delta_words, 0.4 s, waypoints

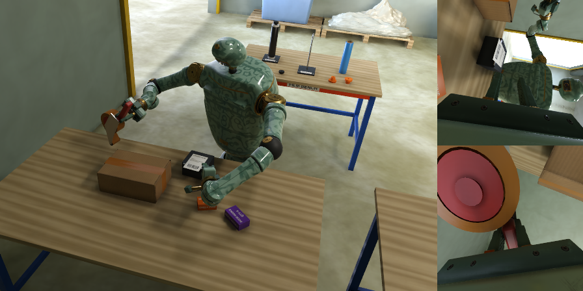R -411 919 1529, -54 2 -84, 70 57 -43, 22. L -13 993 1262, -18 23 96, 3 -97 24, 33. Base. Camera 1149, 3 57 82, 100 -5 0

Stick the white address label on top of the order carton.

R right 1 up 1 tipaway 0 close 21 L right 1 tipaway 0 B469575382
